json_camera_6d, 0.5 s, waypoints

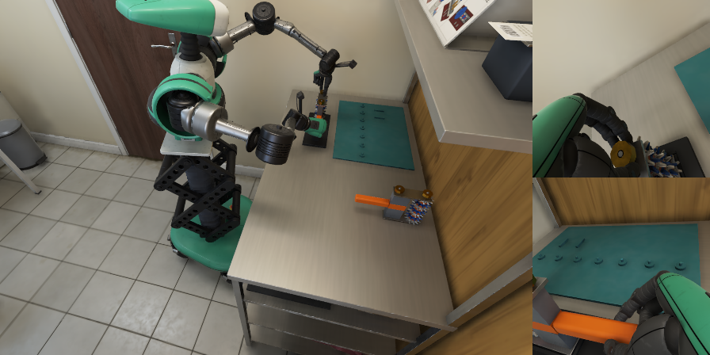R 232 -229 1240, 16 -3 99, 98 15 -15, 9, tips 16 30 124, 16 64 126, 7 45 63, -10 43 56, -22 42 51. L 274 -408 1313, 0 71 71, -4 71 -70, 21, tips 17 -29 124, 23 -64 125, 6 -65 125, -10 -40 64, -21 -39 58. Base. Camera 815, -1 -70 -71
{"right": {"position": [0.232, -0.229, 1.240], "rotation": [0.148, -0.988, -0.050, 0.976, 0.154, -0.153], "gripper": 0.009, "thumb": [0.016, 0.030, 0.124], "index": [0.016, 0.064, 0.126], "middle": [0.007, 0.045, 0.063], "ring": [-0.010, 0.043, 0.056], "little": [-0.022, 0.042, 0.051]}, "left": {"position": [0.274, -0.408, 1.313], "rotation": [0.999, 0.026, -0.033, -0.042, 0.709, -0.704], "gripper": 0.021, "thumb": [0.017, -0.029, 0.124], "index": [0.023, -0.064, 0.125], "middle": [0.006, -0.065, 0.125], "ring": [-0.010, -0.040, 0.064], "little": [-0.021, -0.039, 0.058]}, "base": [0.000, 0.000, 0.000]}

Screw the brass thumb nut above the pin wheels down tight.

{"right": {"position": [0.232, -0.229, 1.240], "rotation": [0.148, -0.988, -0.048, 0.976, 0.154, -0.154], "gripper": 0.000, "thumb": [0.017, 0.047, 0.119], "index": [0.018, 0.048, 0.120], "middle": [0.007, 0.045, 0.063], "ring": [-0.010, 0.042, 0.056], "little": [-0.021, 0.041, 0.052]}, "left": {"position": [0.274, -0.410, 1.312], "rotation": [0.424, 0.638, -0.643, -0.906, 0.303, -0.296], "gripper": 0.006, "thumb": [0.016, -0.046, 0.120], "index": [0.022, -0.058, 0.124], "middle": [0.006, -0.057, 0.123], "ring": [-0.010, -0.040, 0.059], "little": [-0.021, -0.040, 0.054]}, "base": [0.000, 0.000, 0.000]}
